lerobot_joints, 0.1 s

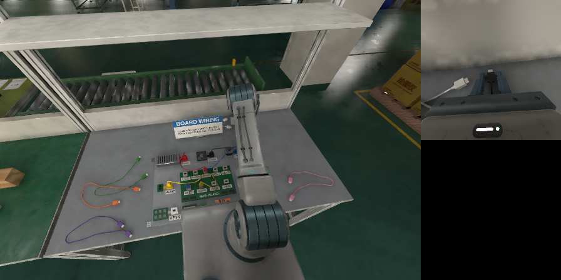R joints 5 70 -16 88 153 35 29, 760 -158 15, 80 -4 -60, -4 -100 1, 27. Torso joints 598. Base. Camera -3 138 802, 60 -10 -79, -16 -99 0
{"j1.pos": 4.9, "j2.pos": 69.7, "j3.pos": -15.8, "j4.pos": 87.9, "j5.pos": 153.4, "j6.pos": 35.2, "j7.pos": 29.3, "grip.pos": 25, "t1.pos": 597.8, "forward.pos": 0.0, "left.pos": 0.0, "turn_left.pos": 0.0}

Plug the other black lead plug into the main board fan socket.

{"j1.pos": 5.0, "j2.pos": 69.9, "j3.pos": -15.7, "j4.pos": 87.6, "j5.pos": 153.3, "j6.pos": 35.1, "j7.pos": 29.4, "grip.pos": 0, "t1.pos": 597.7, "forward.pos": 0.0, "left.pos": 0.0, "turn_left.pos": 0.0}
